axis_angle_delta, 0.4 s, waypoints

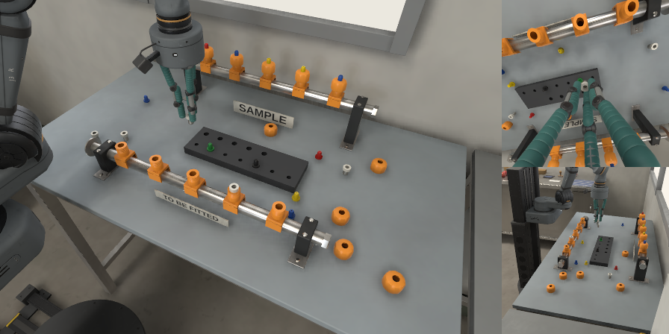R 491 -223 155, 1 1 -100, -47 88 0, 18. Base. Camera -5 -618 600, 64 30 -71, 43 -90 1

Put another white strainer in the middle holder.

position: -9.0 -7.0 0.0; rotation: -0.30 0.95 0.09 0.6; gripper: 1.6
